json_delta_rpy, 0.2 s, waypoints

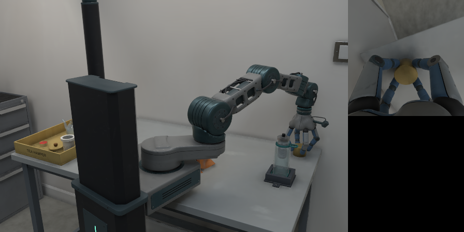R 700 -217 35, 0 0 -100, -64 77 0, 50, tips 0 -34 157, 34 0 157, 0 35 157, -35 0 157. Base. Camera -680 -766 650, 69 65 -31, 68 -73 -2

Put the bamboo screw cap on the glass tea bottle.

{"arm": {"position": {"x": -2.8, "y": -0.7, "z": 28.9}, "rotation": {"roll": -0.4, "pitch": -1.4, "yaw": 0.0}, "grip": 0.22, "thumb": {"thumb_x": 0.0, "thumb_y": 7.4, "thumb_z": -2.4}, "index": {"index_x": -11.4, "index_y": 0.0, "index_z": -3.6}, "middle": {"middle_x": 0.0, "middle_y": -12.3, "middle_z": -4.4}, "ring": {"ring_x": 13.2, "ring_y": 0.0, "ring_z": -4.5}}}
